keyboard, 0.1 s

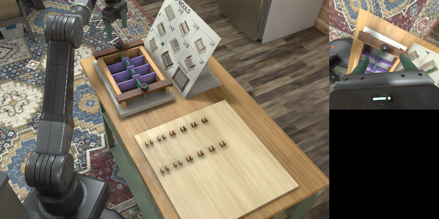R -210 901 1263, 0 100 0, 56 0 83, 90. Base. Camera 1084, 0 75 67, 100 1 0

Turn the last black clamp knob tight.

> d3 r8 s7 q8
